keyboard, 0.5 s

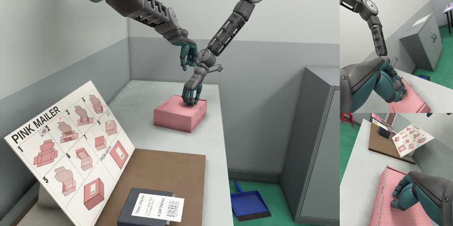R 121 466 1188, 2 100 2, -70 3 -71, 12, tips 15 33 125, 21 59 125, 4 61 125, -13 62 122. L 80 255 1059, 9 99 11, -63 14 -76, 36, tips 15 -21 124, 21 -72 125, 4 -73 125, -12 -73 122. Base. Camera 1358, 1 40 92, 100 -1 0

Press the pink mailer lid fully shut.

R> a9 r66 w20 q3 z3 thumb 0 -1 0 index -1 -4 -1 middle 0 -4 -2 L> x1
